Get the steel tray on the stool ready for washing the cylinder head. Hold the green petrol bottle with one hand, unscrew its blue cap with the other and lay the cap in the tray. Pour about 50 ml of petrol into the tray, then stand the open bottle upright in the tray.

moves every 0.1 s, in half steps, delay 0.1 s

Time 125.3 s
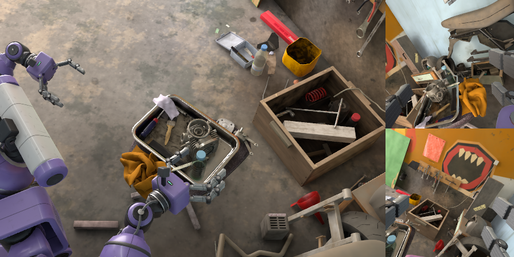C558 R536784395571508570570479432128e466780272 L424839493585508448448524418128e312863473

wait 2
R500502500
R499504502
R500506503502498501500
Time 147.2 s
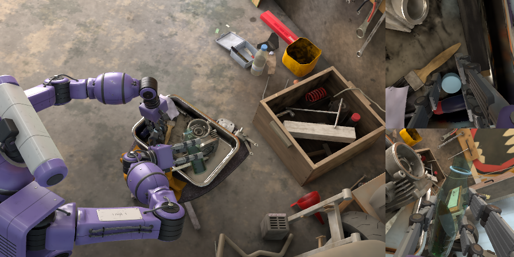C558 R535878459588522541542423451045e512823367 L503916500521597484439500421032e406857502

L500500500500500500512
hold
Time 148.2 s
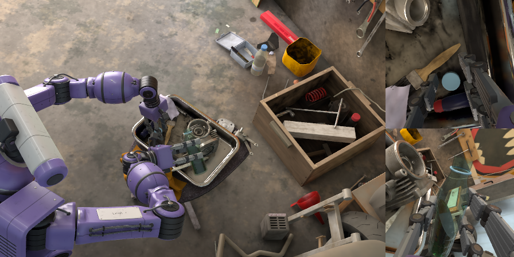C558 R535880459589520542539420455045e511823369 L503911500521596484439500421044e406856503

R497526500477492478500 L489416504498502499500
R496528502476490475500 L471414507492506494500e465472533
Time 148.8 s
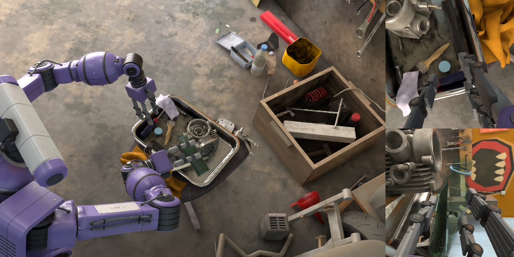C558 R534889460588508547518403484045e508828375 L488888504530591471432499427044e387850513

R498492499480498483500 L414460522478516479500
R499484502482500488500 L414462522478516479500
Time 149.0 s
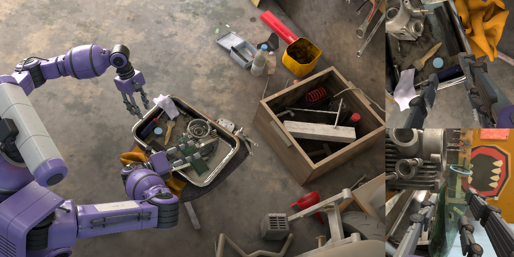C558 R534889460588506548511401491045e508827377 L479883506535586463428499431044e376849514

R499486502485500490500 L415462521478516482500
R499490502489500491500 L431468518483512486500
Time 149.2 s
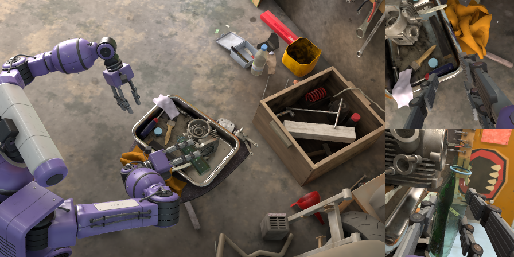C558 R533887460588505547507400498045e508825378 L470879509539580454424500435044e366848514

R500492500492500494500 L447476513488510490500
R500496500495500496500 L468488507492506494500
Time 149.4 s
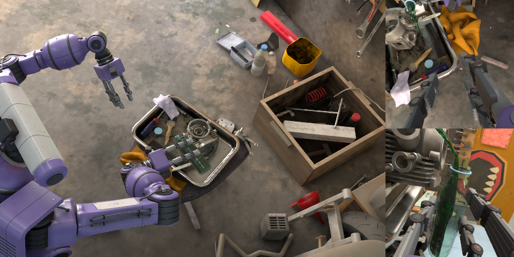C558 R533886460588504547505400501045e509825378 L464876510541576449422500438044e361848514

R500498500497500497500
R500498500497500497500
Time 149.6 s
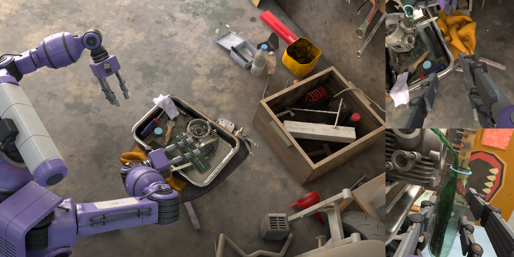C558 R533886460588504547504400502045e509824378 L462876511541575448421500438044e360848514

hold
L499500502
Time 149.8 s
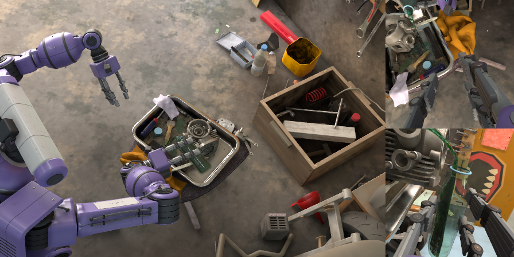C558 R533886460588504547503400503045e509824379 L462876511541575448421500438044e360848514

hold
hold
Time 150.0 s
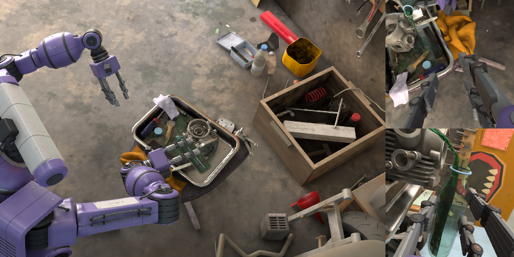C558 R533886460588504547503400503045e509824379 L462876511541575448421500438044e360848514

hold
hold
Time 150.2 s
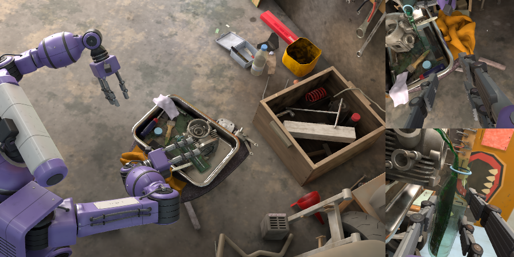C558 R533886460588504547503400503045e509824379 L462876511541575448421500438044e360848514

hold
hold
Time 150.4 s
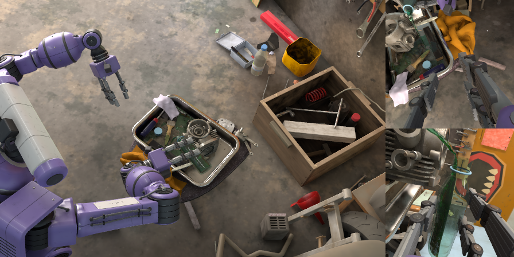C558 R533886460588504547503400503045e509824379 L462876511541575448421500438044e360848514

hold
R500502500503500503500
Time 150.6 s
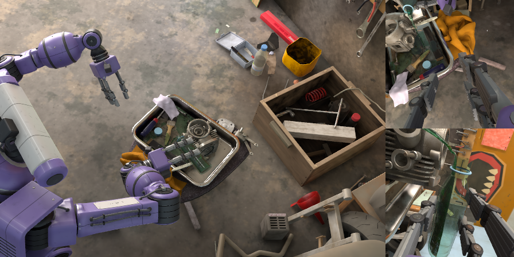C558 R533886460588504547503400503045e509824379 L462876511541575448421500438044e360848514

R500506500506500505500
R501510498512500507500e498506499
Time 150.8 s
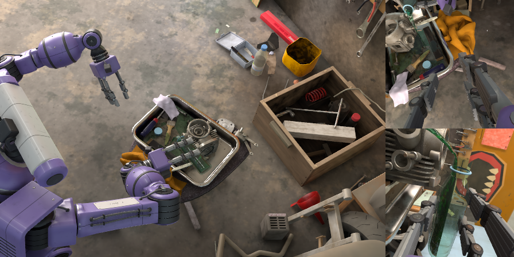C558 R533887460588505547505400500045e508825378 L462876511541575448421500438044e360848514

R501514498518500512500
R503504497522498518500
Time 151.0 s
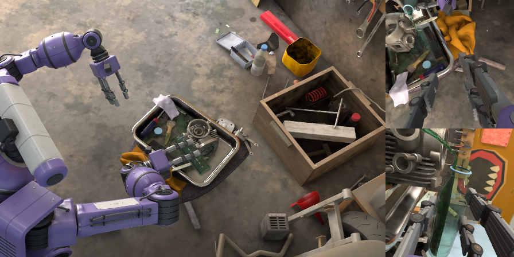C558 R533888460588505547510401493045e508826378 L462876511541575448421500438044e360848514

R507490495523498522500
R508484494526496525500
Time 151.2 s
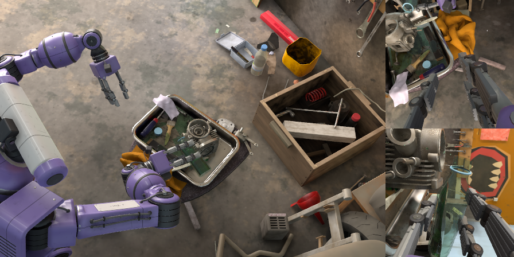C558 R534887459587508549518403484045e509825374 L462876511541575448421500438044e360848514

R508484494526496525500
R509484492526496525500
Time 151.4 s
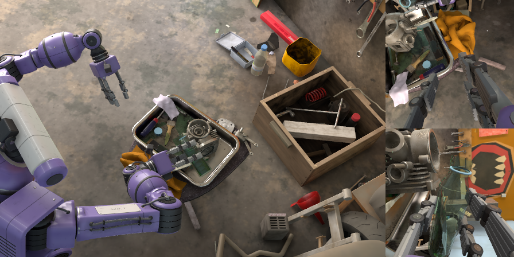C558 R535886458585512551528407475045e511824369 L462876511541575448421500438044e360848514

R508482494526496525500
R508482494526496525500
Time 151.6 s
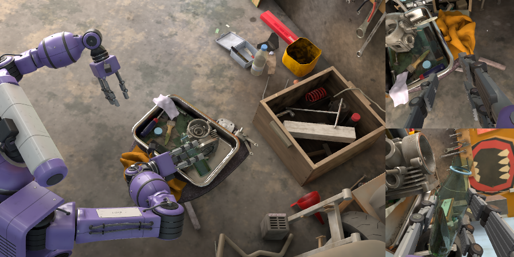C558 R536884458583514554537414466045e512822365 L462876511541575448421500438044e360848514

R509482495528496523500
R508486494528496523500e507486464
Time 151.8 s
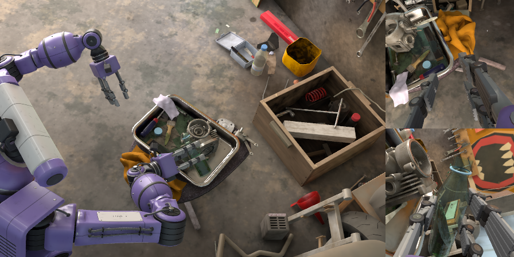C558 R537882457581516556545422457045e513821360 L462876511541575448421500438044e360848514

R508490494526494525500
R508494494525496523500
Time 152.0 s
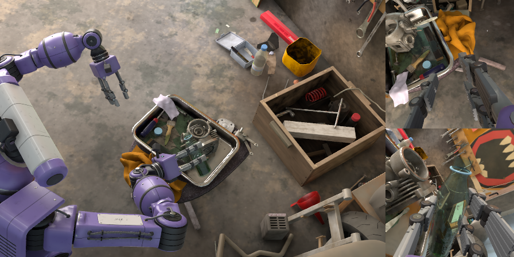C558 R538881456578518560553431450045e513820356 L462876511541575448421500438044e360848514

R509498492525496523500
R508502494526496525500
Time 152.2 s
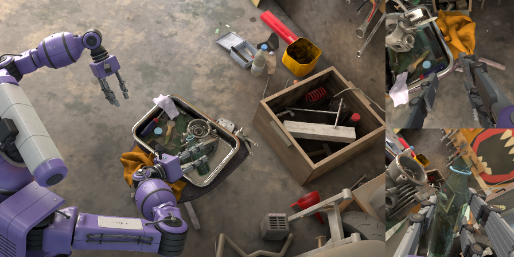C558 R539881455576519562560442445045e513820352 L462876511541575448421500438044e360848514

R508500494526496525500
R509502492526496525500
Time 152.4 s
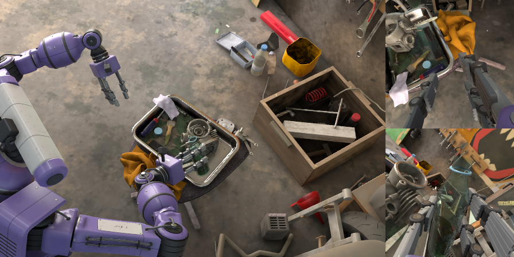C558 R540881455573519565566454440045e513820348 L462876511541575448421500438044e360848514

R508502494528496523500
R508502494528496523500e497504472
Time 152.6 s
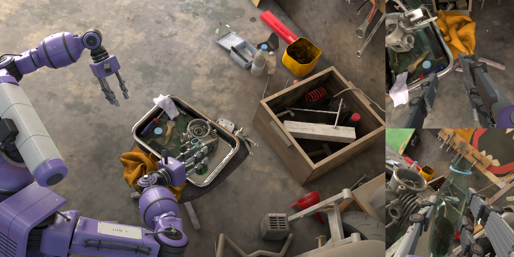C558 R540881454570519569570467437045e513822344 L462876511541575448421500438044e360848514

R508502494526496525500
R509508492526496525500
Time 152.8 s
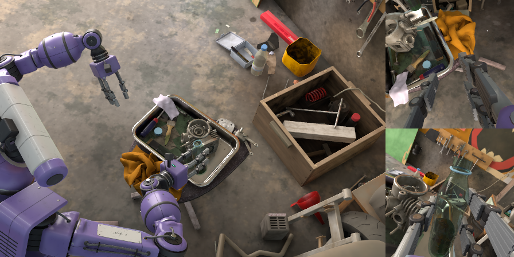C558 R541881453567518572574481435045e512822341 L462876511541575448421500438044e360848514

R508516494525496523500
R505540494517498517500
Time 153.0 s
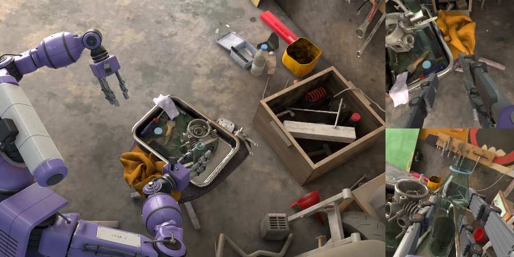C558 R542883453565517574576494435045e511824339 L462876511541575448421500438044e360848514

R503566497509498508500e490542510
R500564500
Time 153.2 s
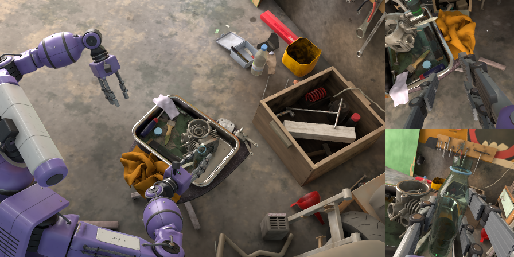C558 R543890452564516576577499436045e510829339 L462876511541575448421500438044e360848514

R500544500
R498528499
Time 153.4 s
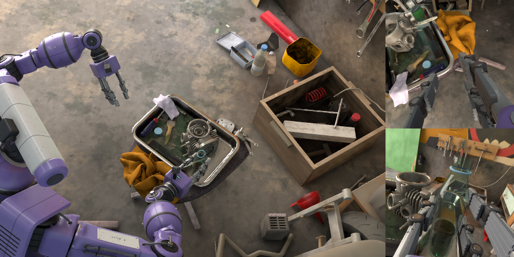C558 R543895452563515576577499436045e509832341 L462876511541575448421500438044e360848514

R498526499
R500518500
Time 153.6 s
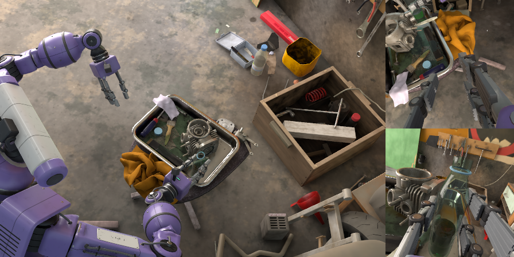C558 R543898452564516576577499436045e509834341 L462876511541575448421500438044e360848514

hold
hold
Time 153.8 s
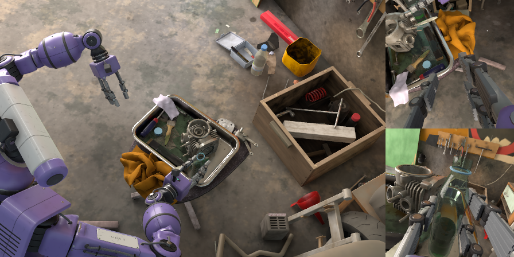C558 R543899452564516576577499436045e509835342 L462876511541575448421500438044e360848514

hold
hold
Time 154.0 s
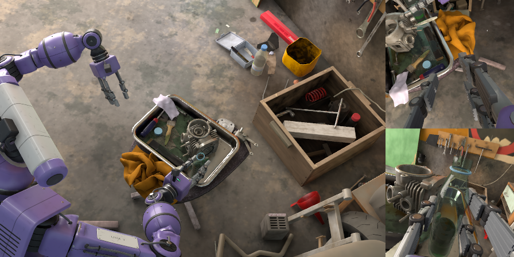C558 R543899452564516576577499436045e509834342 L462876511541575448421500438044e360848514

hold
hold
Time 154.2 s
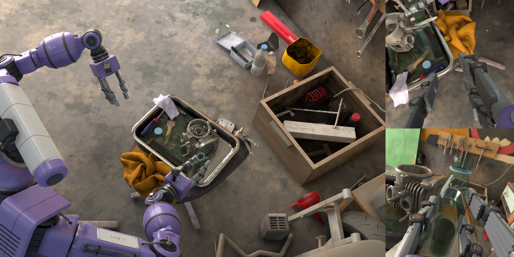C558 R543899452564516576577499436045e509835342 L462876511541575448421500438044e360848514

hold
hold
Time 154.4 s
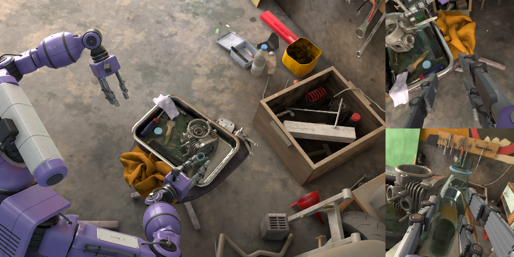C558 R543899452564516576577499436045e509835342 L462876511541575448421500438044e360848514

hold
hold
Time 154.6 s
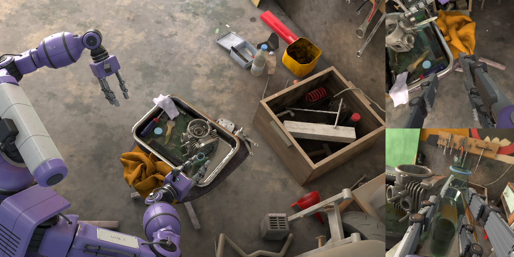C558 R543899452564516576577499436045e509835342 L462876511541575448421500438044e360848514

hold
hold
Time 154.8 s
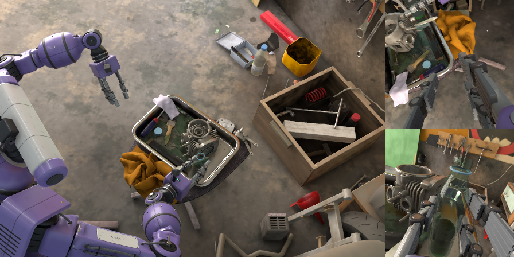C558 R543899452564516576577499436045e509835342 L462876511541575448421500438044e360848514

R500502500502500501540
R500502500502500501540
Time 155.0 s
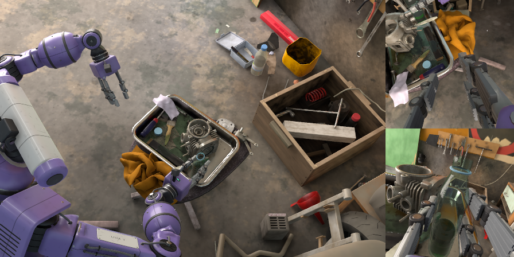C558 R543899452564515576577499436045e509835342 L462876511541575448421500438044e360848514

R500502500502500501540
R500502500499500502540
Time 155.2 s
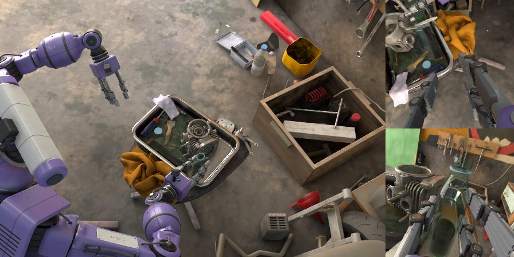C558 R543899452564515576577499436045e508835342 L462876511541575448421500438044e360848514

R500502500499500502540
R500498500502502501538
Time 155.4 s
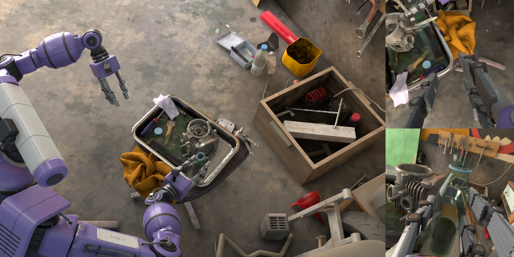C558 R543899452563516576577499436068e509834342 L462876511541575448421500438044e360848514

R500498500
hold
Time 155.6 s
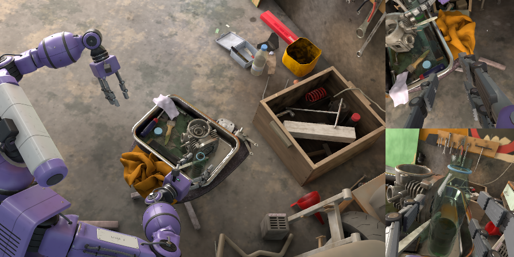C558 R543899452564516575576500435090e508835342 L462876511541575448421500438044e360848514

hold
R492498488
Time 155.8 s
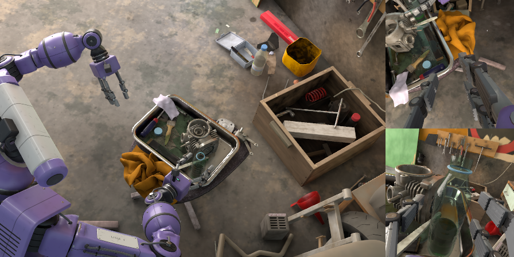C558 R543899452564516575576500435090e508835342 L462876511541575448421500438044e360848514

R474494468
R457488449e499484457
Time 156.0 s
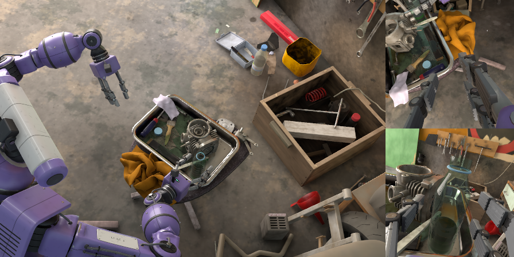C558 R540898449564516575576500435090e508834339 L462876511541575448421500438044e360848514

R444482436e498480449
R436470436e497478448
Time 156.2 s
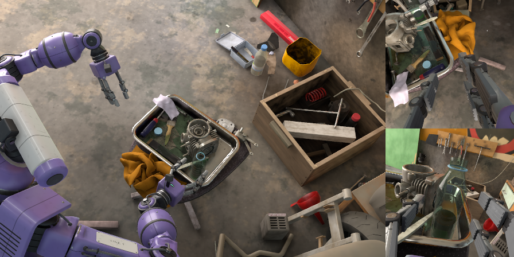C558 R534896442564516575576500435090e508832333 L462876511541575448421500438044e360848514

R431460445
R439456460
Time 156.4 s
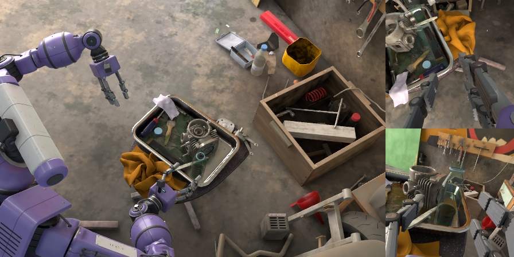C558 R526892436564516575576500435090e508829327 L462876511541575447421500438044e360848514

R453464472
R472476484501498498500
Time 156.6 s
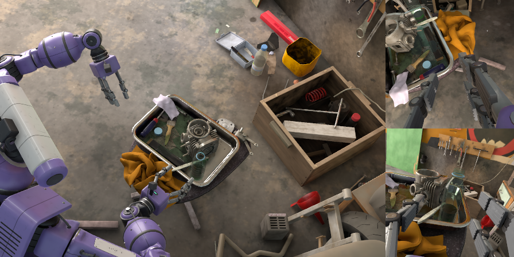C558 R520888433564517575576500435090e507827324 L462876511541575448421500438044e360848514

hold
hold
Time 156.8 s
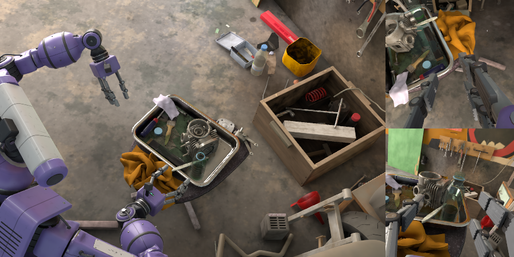C558 R519887432564516575576500436090e507827323 L462876511541575448421500438044e360848514

hold
R500500500
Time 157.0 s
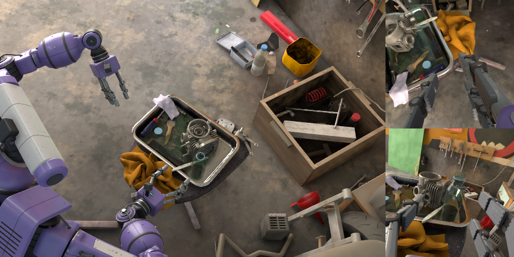C558 R519887432564516576577500436090e507827323 L462876511541575448421500438044e360848514

hold
hold
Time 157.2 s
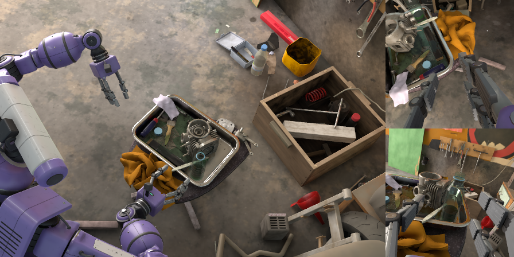C558 R519887432563516576577500436090e507827323 L462876511541575448421500438044e360848514

hold
hold
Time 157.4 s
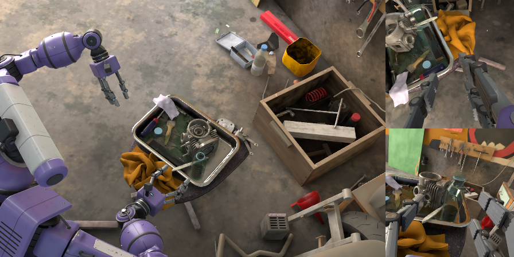C558 R519887432563516576577500436090e507827323 L462876511541575448421500438044e360848514

hold
hold
